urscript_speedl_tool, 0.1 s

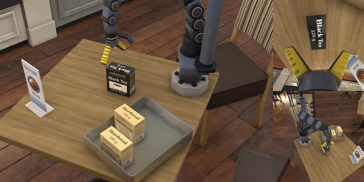R -86 854 1225, 8 99 -7, -57 -1 -82, 88. Camera 1776, 1 65 76, 100 -1 0

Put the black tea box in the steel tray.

speedl(in_tool([0.079, -0.006, 0.032, 0.04, -0.40, -0.52]), a=5)
rq_move(2)
